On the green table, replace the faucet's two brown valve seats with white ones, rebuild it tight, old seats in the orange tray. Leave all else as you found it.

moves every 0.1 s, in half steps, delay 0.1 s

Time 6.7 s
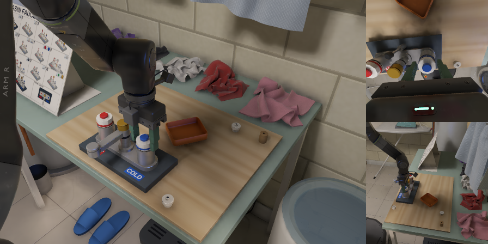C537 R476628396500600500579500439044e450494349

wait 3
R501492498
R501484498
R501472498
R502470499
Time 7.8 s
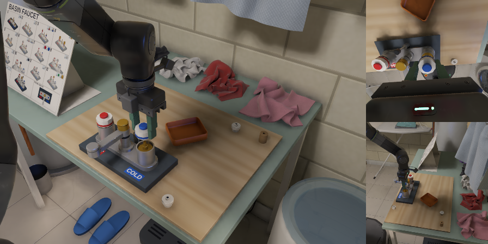C537 R476617398500600500579500439043e449490343

R505498593
R505514597
R507536591
R506558581
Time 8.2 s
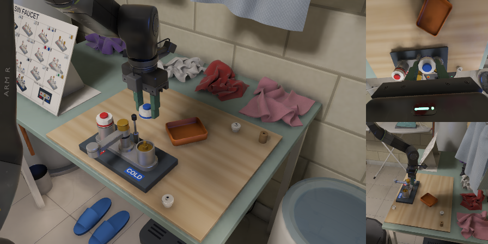C537 R477618418500600499579499439043e450500357

R504578559
R502586538
R501580517
R502566507
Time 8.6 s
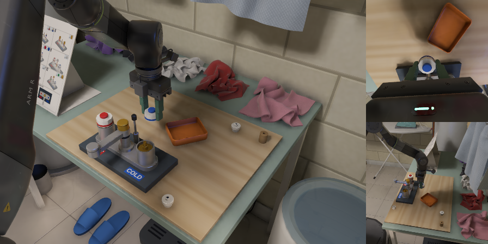C537 R478635430500600499579499439043e451513370

R502544501
R501526498
hold
hold
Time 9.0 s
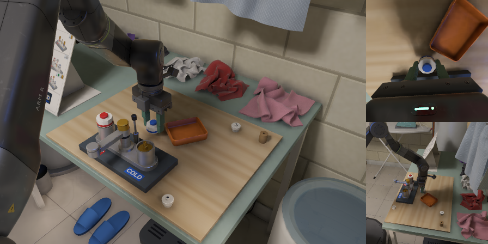C537 R478644431500600500579500439043e452517373

hold
R501500498
R501502498
R499510498
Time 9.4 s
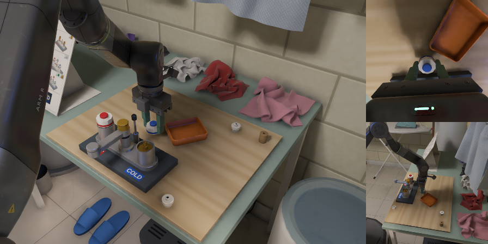C537 R478644431500600500579500439043e452518373

R499520498
R501522498
R501518498500500500510
R501510498
